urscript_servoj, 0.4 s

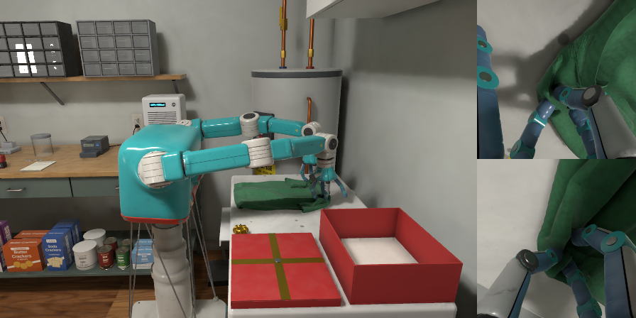R joints 103 21 -90 36 107 -84 -56, 636 -103 34, 7 0 -100, -1 100 0, 0, tips 0 -1 122, 28 0 123, 0 12 124, -76 0 122. L joints 103 19 -88 36 -75 84 -53, 634 90 38, 8 -1 -100, 1 -100 1, 3, tips 0 6 121, 83 0 119, 0 -11 121, -28 0 123. Torso joints 327. Base. Camera 306 -1214 529, 0 96 -29, 100 -1 -2
servoj([1.7937, 0.3593, -1.5779, 0.6285, 1.8645, -1.4618, -0.9728]) # right
rq_move(254) # right
set_thumb([0.000, -0.001, 0.122]) # right
set_index([0.028, 0.000, 0.123]) # right
set_middle([0.000, 0.012, 0.124]) # right
set_ring([-0.076, 0.000, 0.122]) # right
servoj([1.7935, 0.3396, -1.5373, 0.6264, -1.3132, 1.4690, -0.9265]) # left
rq_move(249) # left
set_thumb([0.000, 0.006, 0.121]) # left
set_index([0.083, 0.000, 0.119]) # left
set_middle([0.000, -0.011, 0.121]) # left
set_ring([-0.028, 0.000, 0.123]) # left
set_torso([0.327])
set_base([0.000, 0.000, 0.0000])

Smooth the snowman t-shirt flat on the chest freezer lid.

rq_move(255) # right
set_thumb([0.000, 0.032, 0.087]) # right
set_index([0.028, 0.000, 0.124]) # right
set_middle([0.000, -0.034, 0.070]) # right
rq_move(157) # left
set_thumb([0.000, 0.031, 0.123]) # left
set_index([0.084, 0.000, 0.117]) # left
set_middle([0.000, -0.031, 0.123]) # left
set_base([0.000, 0.000, 0.0004])
